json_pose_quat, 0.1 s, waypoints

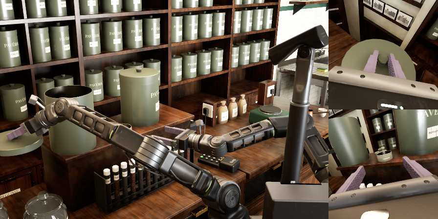R 389 426 304, 46 89 0, 89 -46 0, 102. L 170 954 388, 20 86 -47, 98 -22 0, 28. Camera -1006 340 907, 94 5 -33, 5 -100 0
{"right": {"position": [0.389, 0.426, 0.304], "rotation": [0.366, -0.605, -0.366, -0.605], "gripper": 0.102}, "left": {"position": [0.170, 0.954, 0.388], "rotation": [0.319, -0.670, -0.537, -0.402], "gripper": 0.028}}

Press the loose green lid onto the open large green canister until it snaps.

{"right": {"position": [0.388, 0.426, 0.304], "rotation": [0.366, -0.607, -0.364, -0.605]}, "left": {"position": [0.145, 0.913, 0.488], "rotation": [0.331, -0.655, -0.552, -0.396], "gripper": 0.000}}
